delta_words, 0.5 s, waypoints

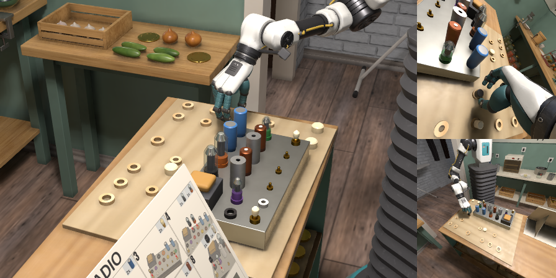R 62 812 1404, 0 100 0, -70 0 -71, 34, tips 15 23 124, 24 71 125, 6 71 125, -10 40 66, -21 39 59. Base. Camera 882, 0 53 85, 100 0 0

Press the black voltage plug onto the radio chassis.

R left 1 near 1 tipaway 0 close 1t500500500i500501501m500500500r500500499l500500500 B500500500
